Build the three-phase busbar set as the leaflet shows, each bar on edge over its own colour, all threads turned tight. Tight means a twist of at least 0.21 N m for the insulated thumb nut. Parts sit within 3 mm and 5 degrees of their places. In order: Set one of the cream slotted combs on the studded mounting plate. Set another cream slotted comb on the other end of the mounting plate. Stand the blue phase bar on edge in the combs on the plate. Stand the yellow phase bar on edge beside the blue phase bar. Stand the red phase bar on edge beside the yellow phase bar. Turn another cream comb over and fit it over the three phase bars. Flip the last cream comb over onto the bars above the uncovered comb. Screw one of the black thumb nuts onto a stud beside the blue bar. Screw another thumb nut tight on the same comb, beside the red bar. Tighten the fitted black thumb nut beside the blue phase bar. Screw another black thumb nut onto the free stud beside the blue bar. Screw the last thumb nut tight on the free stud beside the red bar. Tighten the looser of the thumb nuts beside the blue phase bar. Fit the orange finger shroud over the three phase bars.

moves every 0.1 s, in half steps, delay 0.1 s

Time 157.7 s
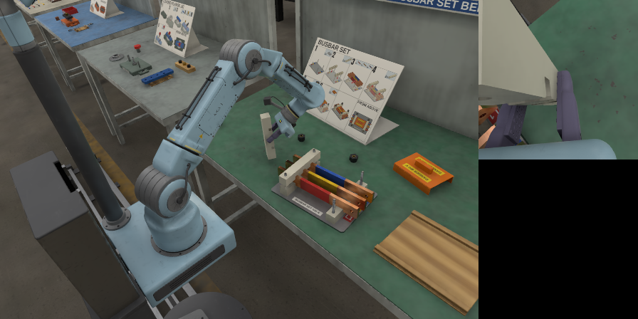C539 R500679495421560488485500599030e488594468

hold
R498498500500500500500
hold
R502500500
R500508500
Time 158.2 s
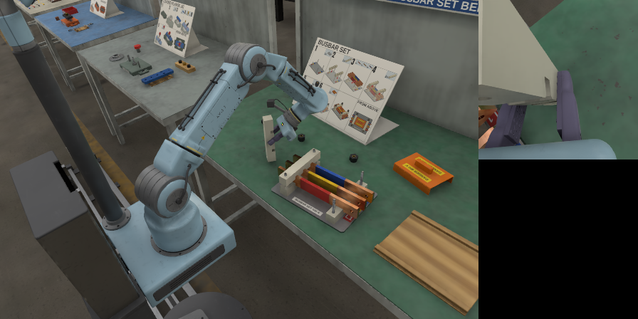C539 R501680494419558488485500599030e491596468

R498516500500502502500
R498516500
R500514500
hold
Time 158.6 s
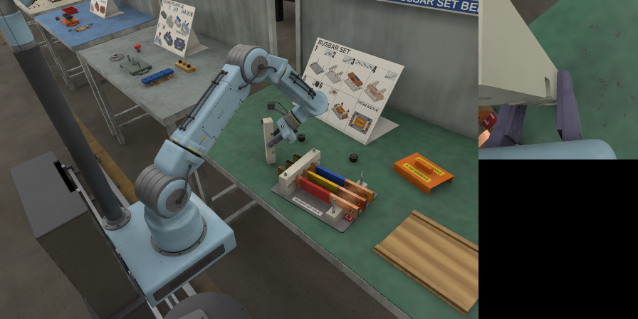C539 R501683494419557489486500599030e492599468

hold
R500504500500500500525
hold
hold
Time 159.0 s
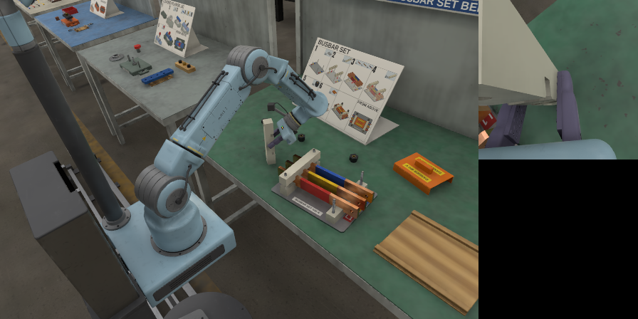C539 R501684494419557488486500599035e493599469

hold
hold
hold
hold
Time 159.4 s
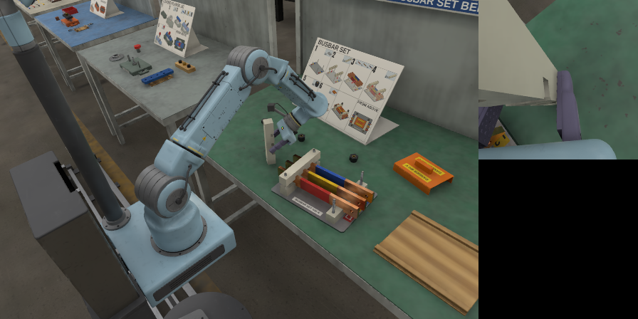C539 R501684494419557488486500599055e493599469

hold
R499500512
R498496520
R498476516
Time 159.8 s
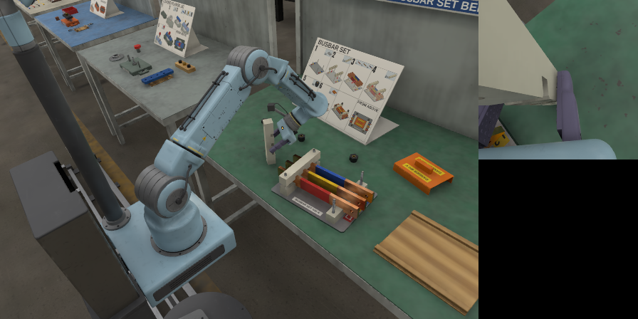C539 R501684495419557488486500599055e493599469

R499456504500500498500
R500452500503500488500
R500460500504500474500
R498474500504500454500e423432503
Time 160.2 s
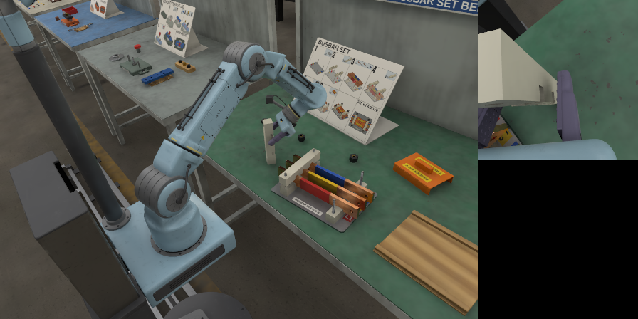C539 R500676497423562489486500599055e487591467

R498486500506500438500e399422504
R500494502507500432500
R502498500509500434500
R504500499509500434500
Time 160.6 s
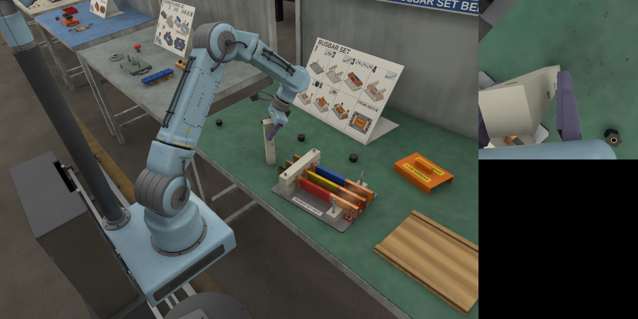C539 R500673497457590494487500599055e465575466

R504502501507500434500
R504504501507500434500
R502504500506500436500
R502502498506500438500
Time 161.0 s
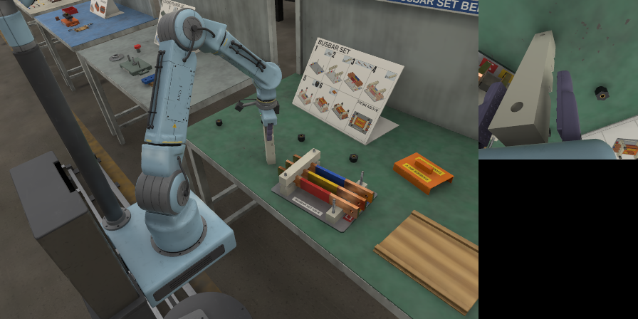C539 R501674497503600501487500599055e446568464

R504500501505500442500
R502502502505500442500
R502508502505500442500
R500510502505500442500
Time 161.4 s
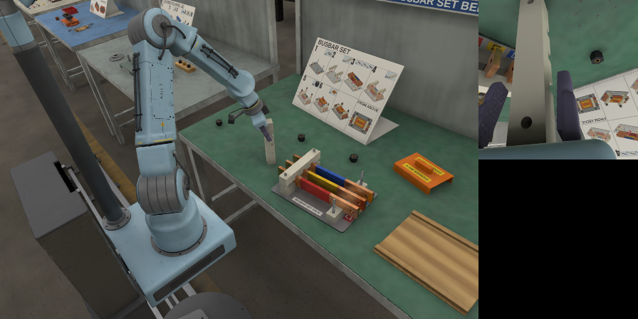C539 R501674497545589506487500599055e425571471

R502514500505500444500
R500524500505500450500
R500524500505500462500
R500514500
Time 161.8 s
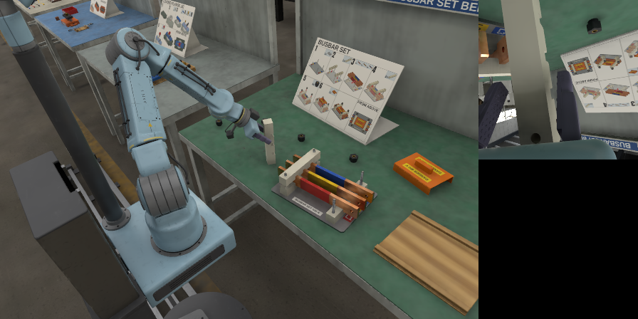C539 R501677497572568510487499599055e407586481

hold
hold
hold
hold
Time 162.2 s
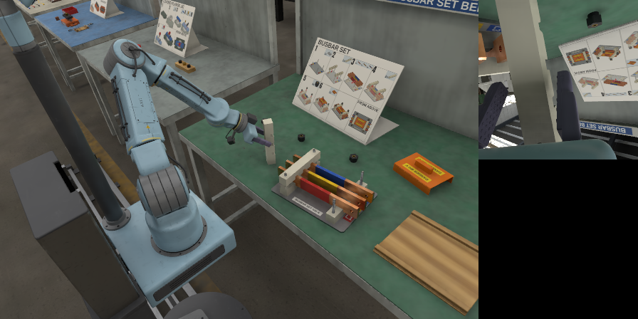C539 R501679497578562510487499599055e402592485

R500502500
hold
hold
hold
R500500492498498498500
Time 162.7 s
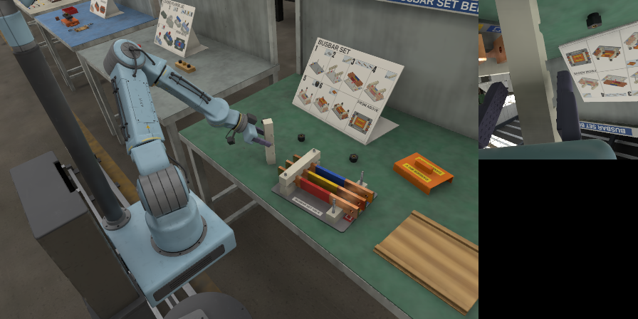C539 R501679497578562510487499599055e402592485

R502498484498498498460
R501498486500498498460
R501500494500500500460
R500502500500500500460
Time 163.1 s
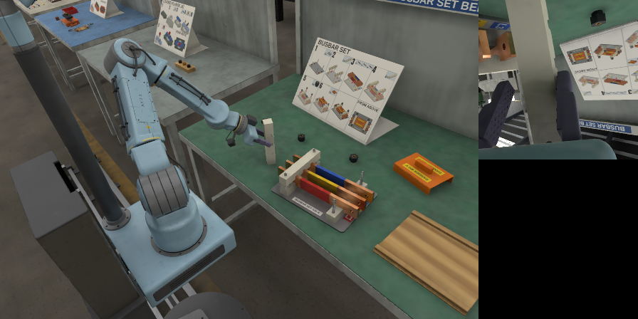C539 R502679495578561511486500599042e403591485

R500500500500500500465
R500500500
hold
hold
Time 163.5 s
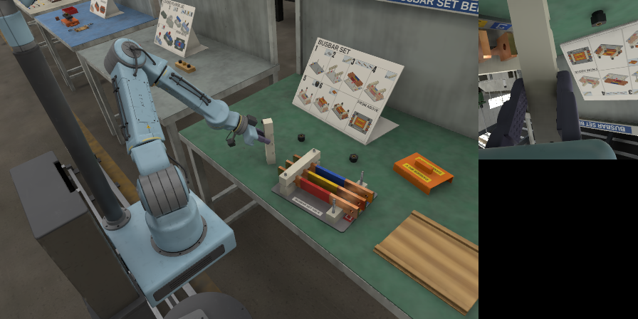C539 R502679495578561511486500599030e403591485

R502478498500500502500
R506452493499498504500
R517434481499494512500
R527428471497492522500
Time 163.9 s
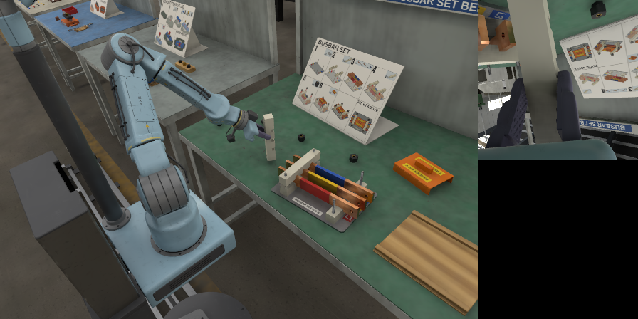C539 R503671493575565512484500599029e407581478

R537430463495490530500
R540440460493488531500
R540454458493486531500
R538470459493488529500
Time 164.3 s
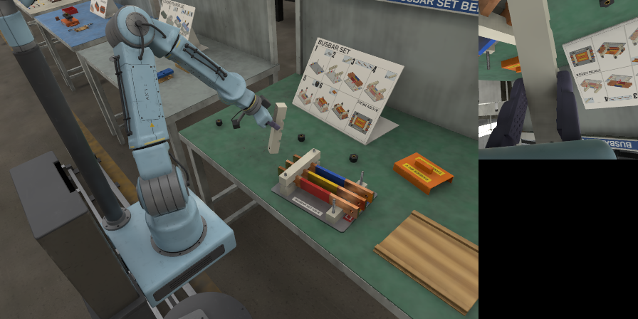C539 R511658485557581514476501597029e428560455

R535482463494488527500
R532488466492488525500e564484451
R533488462492490525500e554494469
R539492456489488530500e557502482
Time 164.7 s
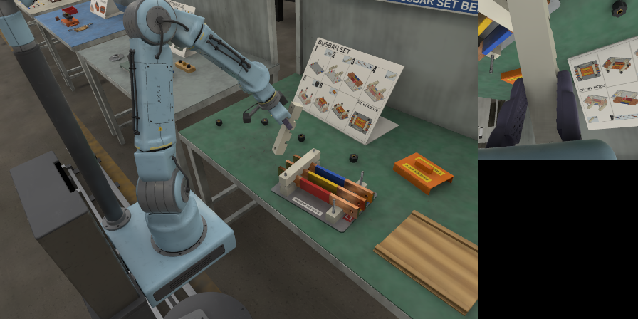C539 R519655477539591513467500595029e444556443

R546496449488484536500e562512498
R550504442485482540500e573522511
R553514436480480543500e590534520
R562524428477480546500e607550526
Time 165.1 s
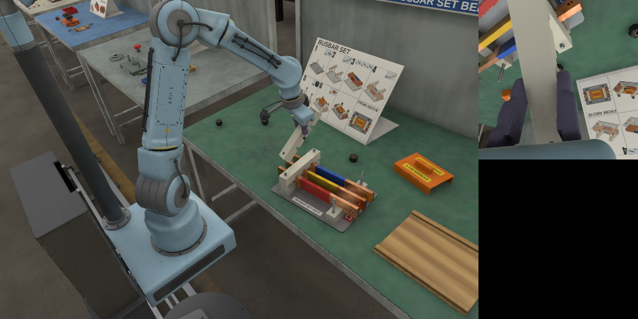C539 R528655466514599506457501590029e454558444

R564532424475480548500e615566528
R565538422473478547500
R562542426471480545500
R562542426472480543500
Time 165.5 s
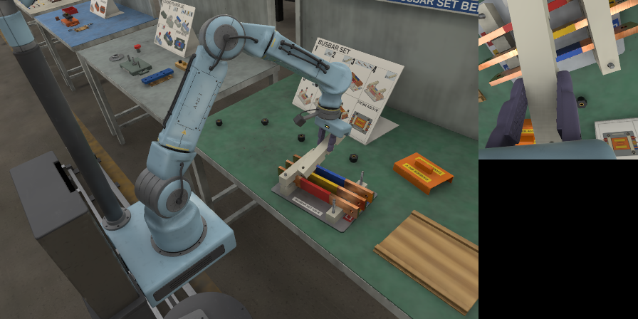C539 R544664449476596482442501581029e485576451

R562542426470480542500
R556542435471482537500
R539540454478488524500
R520532474487494511500
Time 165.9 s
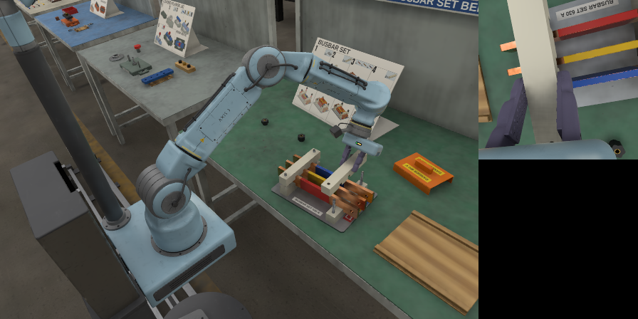C539 R556673435457581460432500573029e505597451

R506516491495498505500
R502504500
hold
hold
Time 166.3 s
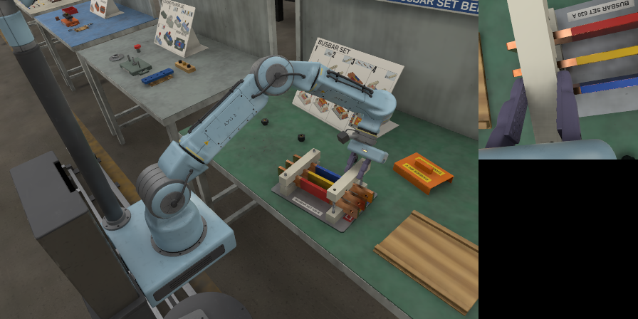C539 R557675434456579458431500573029e507600451

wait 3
R500498500
hold
hold
R500508500498498500500
R500518500
R500524500
R502526500
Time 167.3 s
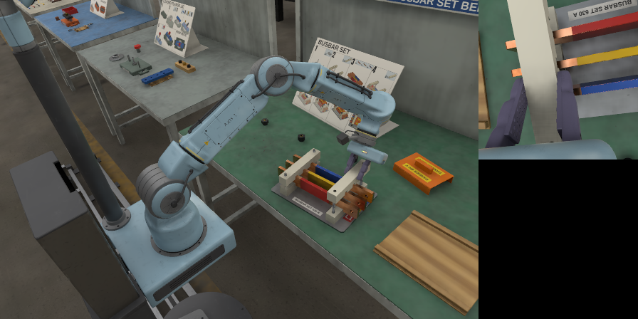C539 R557678434456579457430501572029e507602452

R500534500
R500538500
R500532498
R500520498
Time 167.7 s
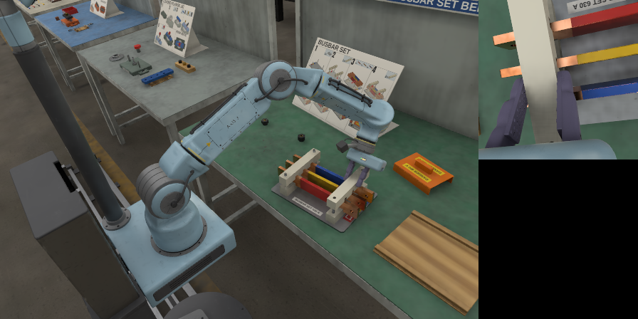C539 R557686434456579457431501572029e509606453

R500508500
R500502500
hold
hold
R500500500500500500514
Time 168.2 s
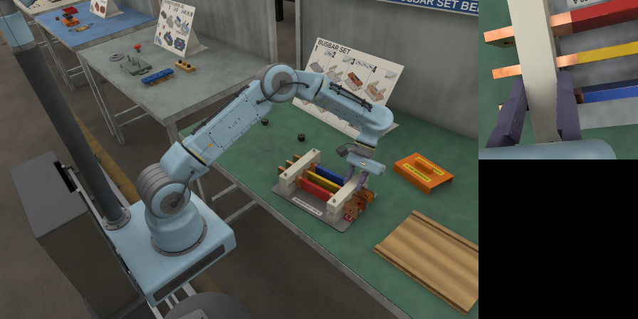C539 R558687434456579457431501572029e510606453

hold
R498500500
Re498504508
hold
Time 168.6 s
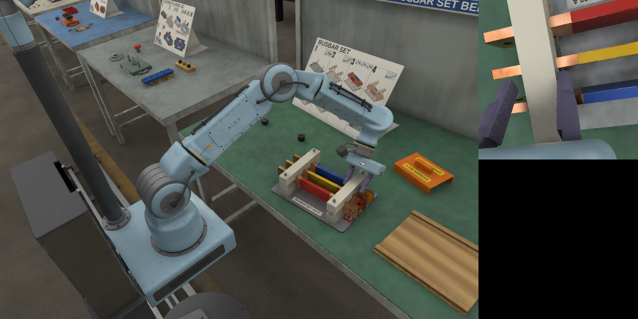C539 R557687434456579457431501572044e509607453

hold
hold
hold
R499500504
R497496505
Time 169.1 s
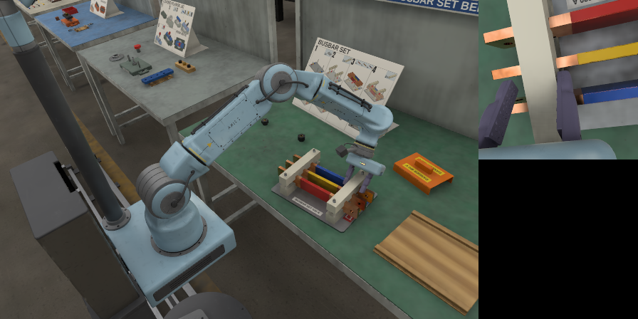C539 R557687434456579457431501572044e509607454

R497478503
R497458503500500500505
R492448517502496498500
R484450533503488497500
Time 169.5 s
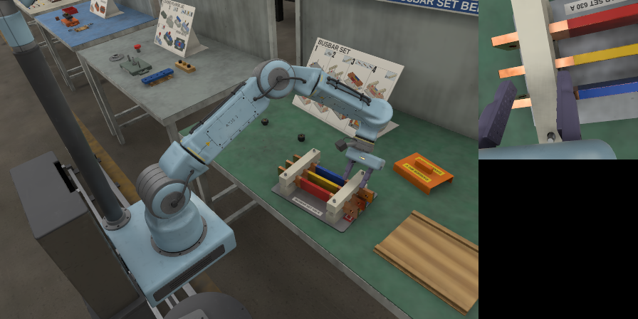C539 R557681435457579457430501572048e508604454

R470466559508480494500
R461484581510474492500
R457494591510472490500
R456496595512470491500
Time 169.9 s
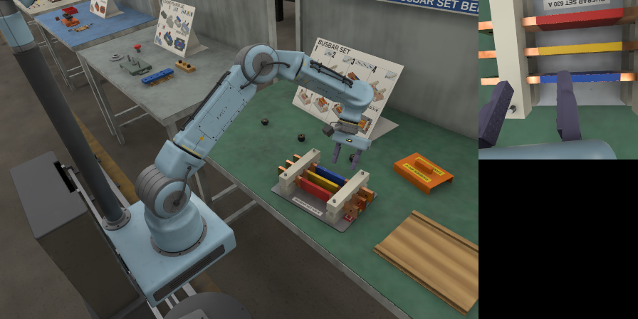C539 R548675452470584456418501557049e495592460

R454496592514470493500
R456498593514470493500e444474530
R456504595514470493500
R454508594513470495500
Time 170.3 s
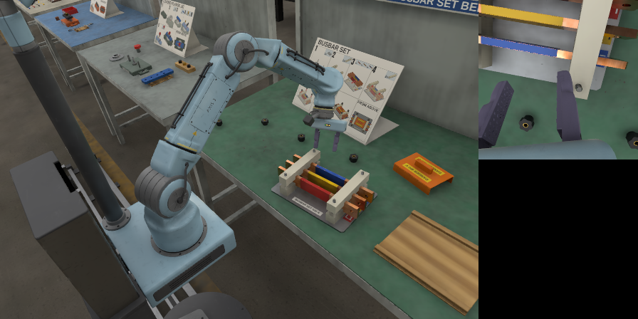C539 R539675469483590459408501540049e485587464

R456514593513470495500
R456518595515470495500
R454522594515470497500
R454522592515472497500
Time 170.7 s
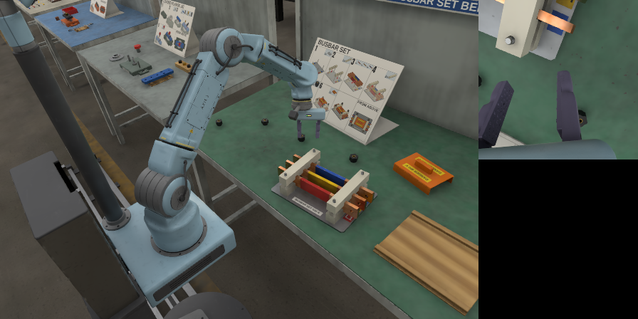C539 R528679492495594467401500515049e475585471

R454524592515472497500
R454524594516470500500
R454524594516470502500e477514528
R456522593516470502500
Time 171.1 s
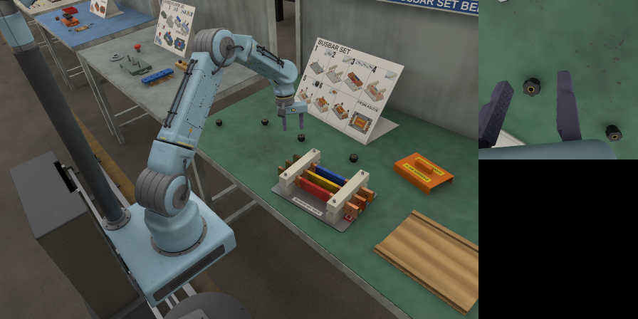C539 R518684512502597478400500493049e470588476

R454524594516470502500
R452524594516472502500
R452522594514472503500
R452522592514470503500
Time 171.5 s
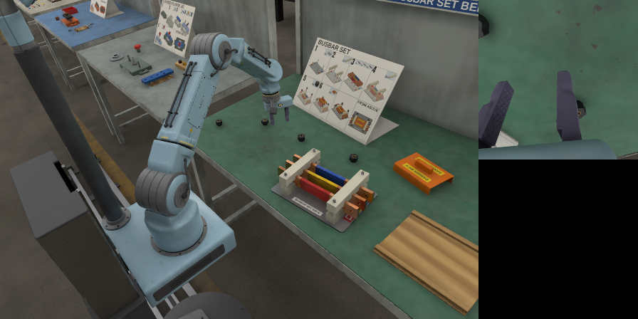C539 R507689532503599489404500471049e467593482

R454522592515472506500
R456522584515474505500
R470526561509482504500
R482526535505488503500
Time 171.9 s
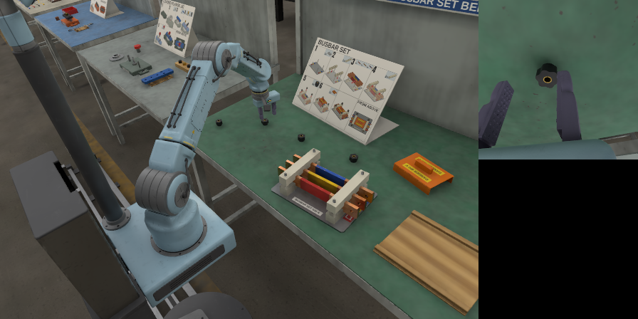C539 R498693548501600498411500455049e466599486

R493516515
hold
hold
hold
hold
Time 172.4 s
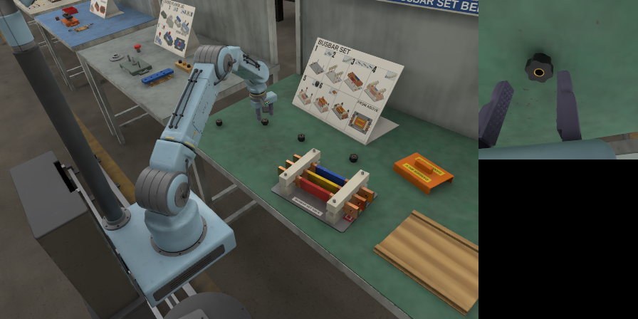C539 R497696551500600499412500452049e466603489

hold
hold
R502500498
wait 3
R502516502
